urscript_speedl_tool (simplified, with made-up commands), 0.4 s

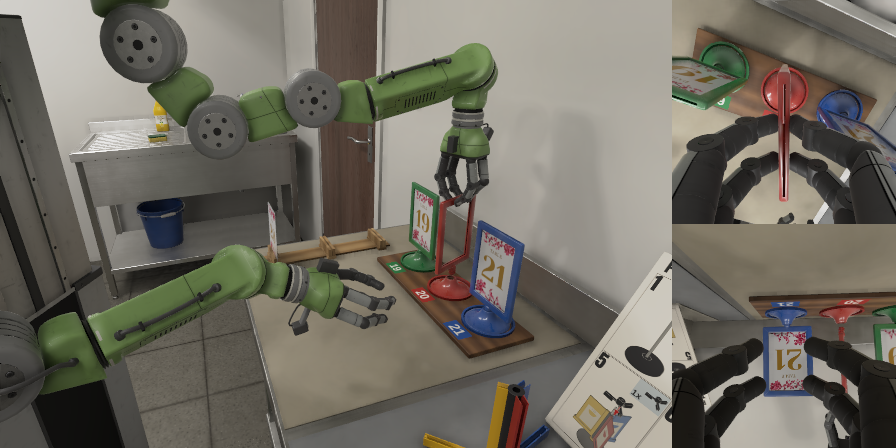R 67 421 627, 87 41 28, -31 0 95, 33, tips 18 -24 146, 18 25 147, -18 24 147, -18 -24 146. L 254 304 836, 0 100 0, 63 0 -78, 3, tips 18 9 146, 18 -10 145, -18 -9 146, -18 10 146. Base. Camera 541, -1 40 92, 100 2 0

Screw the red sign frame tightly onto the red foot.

right: speedl(in_tool([0.000, 0.000, 0.000, 0.00, 0.00, 0.00]), a=5)
right: rq_move(190)
right: set_thumb([0.000, 0.000, 0.000])
right: set_index([0.000, 0.000, 0.000])
right: set_middle([0.000, 0.000, 0.000])
right: set_ring([0.000, 0.000, 0.000])
left: speedl(in_tool([-0.003, -0.001, 0.008, 0.00, 0.00, 0.00]), a=5)
left: rq_move(255)
left: set_thumb([0.000, 0.000, 0.000])
left: set_index([0.000, 0.000, 0.000])
left: set_middle([0.000, 0.000, 0.000])
left: set_ring([0.000, 0.000, 0.000])
set_base([0.000, 0.000, 0.000])
